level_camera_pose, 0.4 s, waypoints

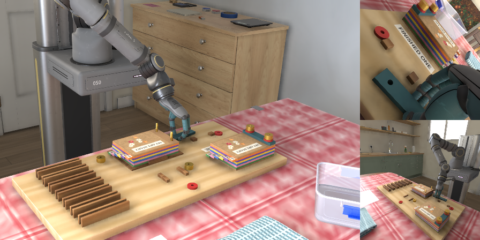R 20 565 1215, 0 100 0, 74 0 -67, 19, tips 13 24 104, 17 55 105, 3 55 105. Base. Camera 600, 2 39 92, 100 -4 0
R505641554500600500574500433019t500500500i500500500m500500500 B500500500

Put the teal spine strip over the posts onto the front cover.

R505631552500600500584500446004t502519494i500486496m501492497
